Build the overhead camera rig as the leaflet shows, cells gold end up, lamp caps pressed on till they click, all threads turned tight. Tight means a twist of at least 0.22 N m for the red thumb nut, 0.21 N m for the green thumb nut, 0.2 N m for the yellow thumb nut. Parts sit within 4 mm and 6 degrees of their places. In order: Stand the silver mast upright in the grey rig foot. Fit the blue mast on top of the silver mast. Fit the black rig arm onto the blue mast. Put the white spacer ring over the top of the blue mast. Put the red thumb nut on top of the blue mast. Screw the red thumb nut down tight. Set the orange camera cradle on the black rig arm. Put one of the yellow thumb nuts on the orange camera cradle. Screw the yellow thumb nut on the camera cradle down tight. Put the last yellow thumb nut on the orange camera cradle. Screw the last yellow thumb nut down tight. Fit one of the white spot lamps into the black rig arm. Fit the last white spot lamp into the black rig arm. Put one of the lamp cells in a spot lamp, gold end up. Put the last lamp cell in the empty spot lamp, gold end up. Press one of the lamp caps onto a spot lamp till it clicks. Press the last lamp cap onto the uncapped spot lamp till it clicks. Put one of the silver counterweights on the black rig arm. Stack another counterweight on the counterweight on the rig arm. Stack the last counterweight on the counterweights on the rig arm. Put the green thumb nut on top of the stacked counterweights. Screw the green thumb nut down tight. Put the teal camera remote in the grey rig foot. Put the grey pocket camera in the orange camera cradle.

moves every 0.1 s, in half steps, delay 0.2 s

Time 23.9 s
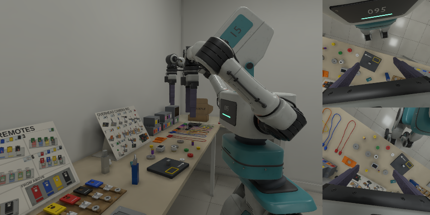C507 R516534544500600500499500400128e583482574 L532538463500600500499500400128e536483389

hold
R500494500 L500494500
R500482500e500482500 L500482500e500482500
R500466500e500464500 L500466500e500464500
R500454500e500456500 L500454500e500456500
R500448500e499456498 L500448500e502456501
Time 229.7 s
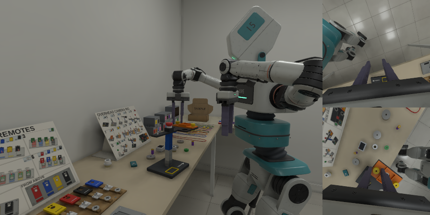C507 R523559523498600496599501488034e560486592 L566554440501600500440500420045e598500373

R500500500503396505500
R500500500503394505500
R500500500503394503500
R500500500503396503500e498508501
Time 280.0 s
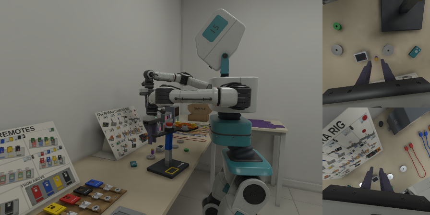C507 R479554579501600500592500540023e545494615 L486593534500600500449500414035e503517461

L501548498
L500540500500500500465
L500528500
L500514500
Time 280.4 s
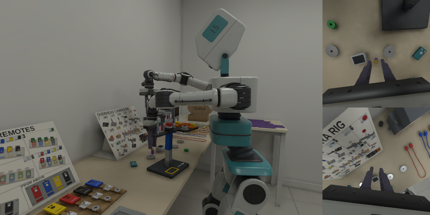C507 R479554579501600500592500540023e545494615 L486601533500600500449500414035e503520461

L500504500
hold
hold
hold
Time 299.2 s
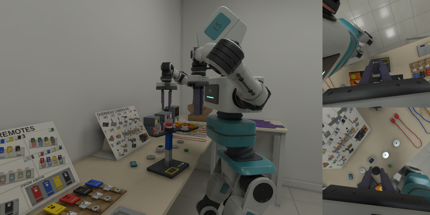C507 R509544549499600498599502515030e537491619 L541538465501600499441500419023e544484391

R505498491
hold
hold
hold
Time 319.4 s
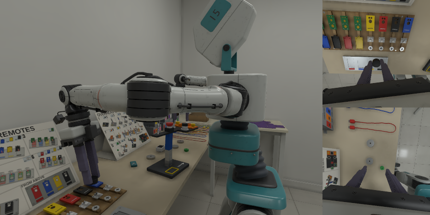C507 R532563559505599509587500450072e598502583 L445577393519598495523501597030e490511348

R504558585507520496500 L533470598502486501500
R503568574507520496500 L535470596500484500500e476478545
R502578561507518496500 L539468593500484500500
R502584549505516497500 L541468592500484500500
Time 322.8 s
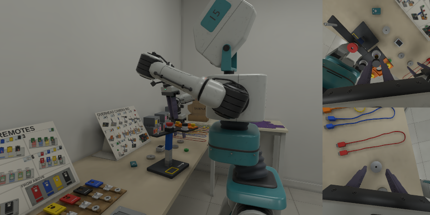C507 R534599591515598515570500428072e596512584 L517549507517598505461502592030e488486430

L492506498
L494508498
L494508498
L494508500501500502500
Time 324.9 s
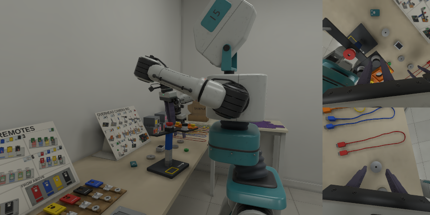C507 R534599591515598515570500428072e596512584 L514556507516599507460499592030e486490429

hold
hold
R501522502 L498514491
R505542506 L498508491
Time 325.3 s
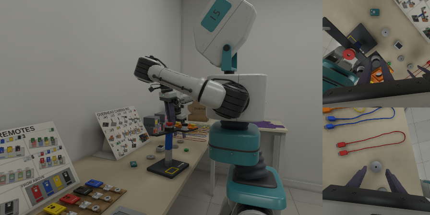C507 R534599591515598515570500428072e596512584 L514557507516598508460499592030e485490429

R506546508500498500500 L499504496
R504540507499498502460 L499500496498500501510
R503528503499500502460 L499500496498500501509
R503514503500500500460
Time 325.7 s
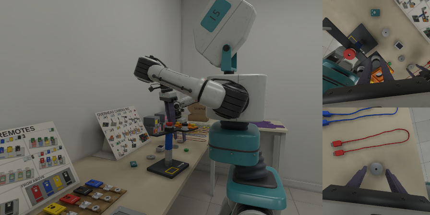C507 R535607592515598515570500429072e595514584 L514556507516599507460500592030e486490429

hold
R500500500500500500460
R500500500500500500490
R500500500500500500490
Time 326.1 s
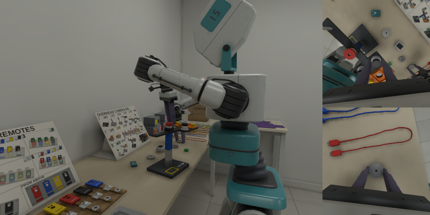C507 R536610592515598514570500429051e595515584 L514556506515599506460501592039e486489429

R500500500500500500490
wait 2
R499480498 L500482500
R492458491 L497464497
R475444472500498500500 L481460486
R459438450500492500500 L463466472
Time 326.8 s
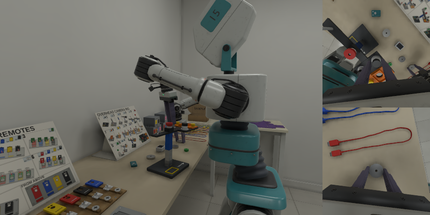C507 R536608592515598514570500429051e596515584 L514555506515599506460501592039e486489429

R448440436500486500500 L440480457499500502500
R442446428500484500500 L425490444
R439452425499482502500e439476488 L418498440499500504500
R437454425499480502500e436472483 L417504437497500503500
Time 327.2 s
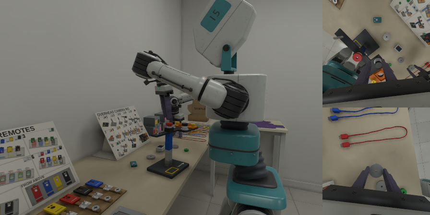C507 R528596583514598515574500433051e590511584 L506548501514599506461501592039e484486423

R439456425499478502500e432472477 L419508438497500503500
R439456425500480500500 L417508437496500505500
R440456421499480502500 L416508439498500506500
R445456419499480502500 L418508440498500506500
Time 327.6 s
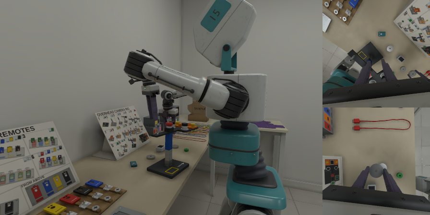C507 R514586566510598517584501445051e576505580 L487548487512599505461501592039e479488409

R452454417499480502500 L418508440498500506500
R457454416499480502500 L419508438498500506500
R462454413499478502500 L419508438496500505500
R467454410499478502500 L418506440
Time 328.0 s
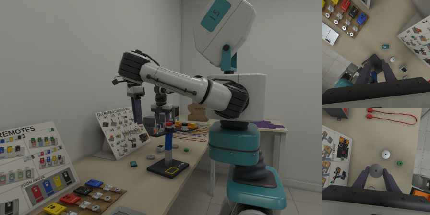C507 R502576548507598519591501459051e562501573 L469550474509600504461500592039e477491398

R473454408500480500500 L418508440499500504500
R478454406500480500500 L419508438498500506500
R485454404499480502500e460468446 L418508440498500506500
R492454403499480502500e466466446 L418506440498500506500
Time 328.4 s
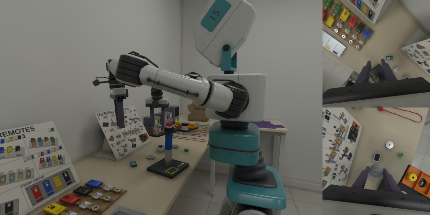C507 R494566528503598519597502474051e550496563 L451552460506600502461500592039e477494391

R498454403499480502500 L418506440498500506500
R502456403498480501500 L420508440498500506500
R506456404498480501500 L427508444
R508456404500480500500 L439506454499500504500
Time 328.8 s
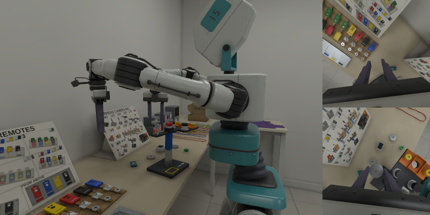C507 R492555507499598520599503489051e541489551 L432553447503600501461500592039e476496387

R509458402500480500500 L461504471
R509462402498480501500e489458426 L479502487
R508466404498484501500e494456423
R509476409499488502500 L498498499
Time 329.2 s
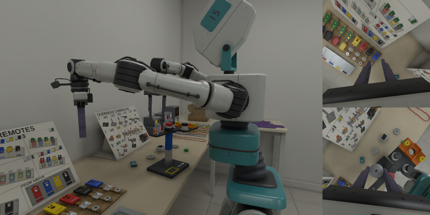C507 R493546485496598519600503505051e535483536 L419555437501600501461500592039e476498389

R508498431
R504516459500498500500
R501520484
R499516496
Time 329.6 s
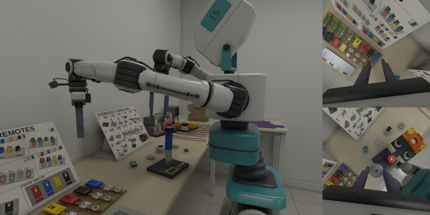C507 R495542466493598518599504514051e534477521 L418555436501600500461500592039e476498390

R499508502
hold
R500500500
hold
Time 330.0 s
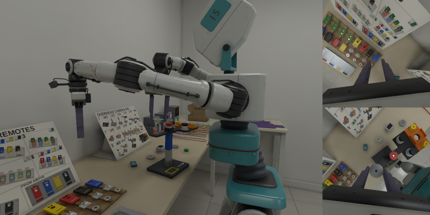C507 R495545464494598518599504514051e532479519 L418555436500600500461500592039e476498389

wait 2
R499500502498500499500
R499504502496500499500
R499508502
R499510502
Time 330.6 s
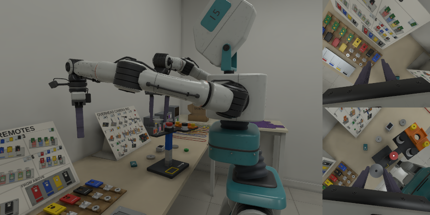C507 R495546464494598517599504514051e532479521 L418555436500600500461500592039e476498389

R500510500
R500510500
R500510500
R501510498
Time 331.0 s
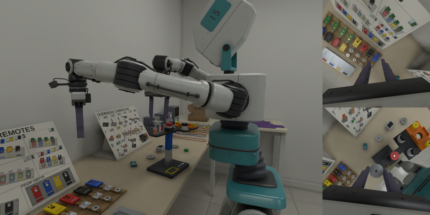C507 R495548464494598516599504514051e532480521 L418555436500600500461500592039e476498389

R501510498
R500510500
R500510500
R500510500
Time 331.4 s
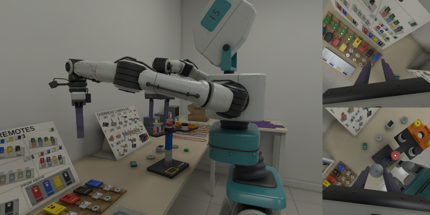C507 R495550464494598516599504514051e531481521 L418555436500600500461500592039e476498389

R500510500
R500510500
R501510498
R501510498
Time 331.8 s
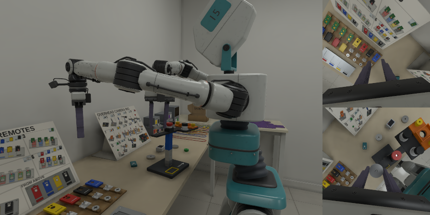C507 R495553464494598516599504514051e531482521 L418555436500600500461500592039e476498389

R498510499
R498510499
R500510500
R500510500
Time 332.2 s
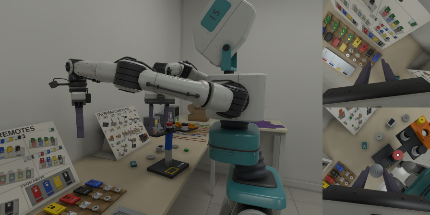C507 R495555464494598516599503514051e530483521 L418555436500600500461500592039e476498389

R500510500
R501510498
R501510498
R500508500
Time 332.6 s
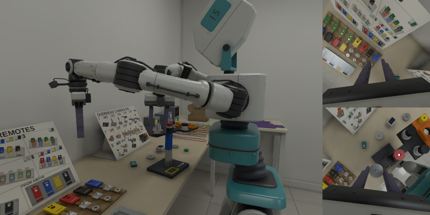C507 R495558464494598516599503514051e530484521 L418555436500600500461500592039e476498389

R500506500
hold
hold
R500502500501500498510
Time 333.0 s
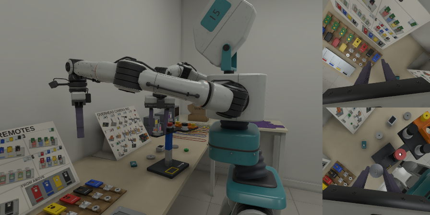C507 R495560464494598516599504514051e529485521 L418555436500600500461500592039e476498389

R499502502501500498509
hold
hold
R500496500 L503502503500500500533
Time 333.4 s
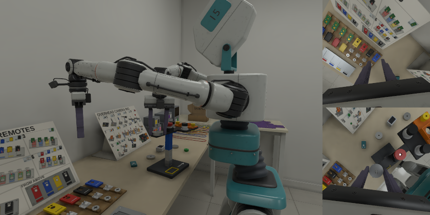C507 R495560464495598517599502514062e529485520 L418555436500600500461500592039e476498389

R500478500 L512506514500498500500
R499456504 L526514531500496500500
R498446520498500501500 L543522551501490498500e498498508
R495448543 L555530567501482496500
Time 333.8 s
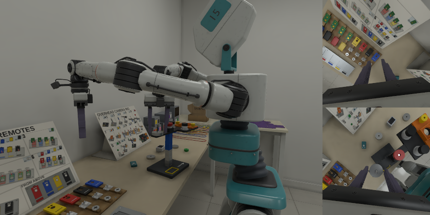C507 R495557464495598517599503514060e530485521 L420556438500600500460500592039e476498389

R491462570498500499500 L561532573502478494500
R487478590497500497500 L561532573504476495500
R487496598497500497500 L561532575504474495500
R488506601496500499500 L561534575504472495500
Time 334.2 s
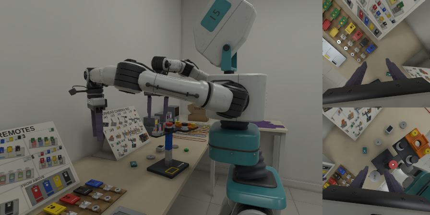C507 R493547476495599515599503514060e534480529 L432562453503600501448500585072e475499391

R486514600496500499500 L561534573506472495500
R486518600496500499500 L561532573506474494500
R487522598496500499500 L561532573506474494500
R487522598496500499500 L561532575506474495500
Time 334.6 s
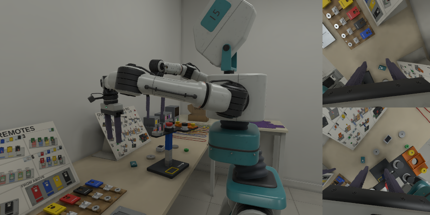C507 R490549498496599511599502514060e540484546 L446570469505600505431500572072e475501397

R487526598497500497500 L561532575505474497500
R487526598497500497500 L560534572505472497500
R485526598496500499500 L560532572506472495500e506506544
R485526596496500499500 L560532572506474495500
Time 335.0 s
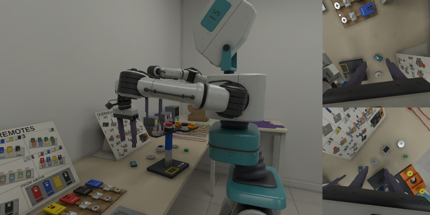C507 R488554520498600507599501514060e548490559 L460577486507599510418500557072e475504405

R487528598496500499500 L559534574507474498500
R487526598 L558538572507474498500
R487526597496500499500 L556542569507476498500
R487526597496500499500 L552546564505480497500
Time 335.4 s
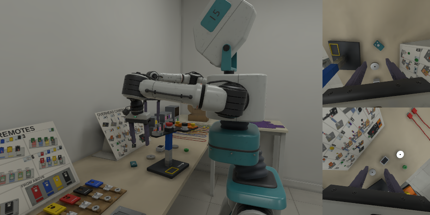C507 R485560542499600504599501514060e554496567 L473585502506599516408500539072e476506416

R487528598496500499500 L536550546502488499500
R485526596 L521546527502494501500
R486524586498500501500 L509534511
R489520572 L502522501
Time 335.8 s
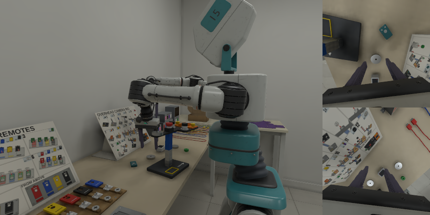C507 R482566564500600500599500514060e557502570 L483595514505598519404500527072e480511427

R493512550 L498510499
R496506526
R497502510
hold
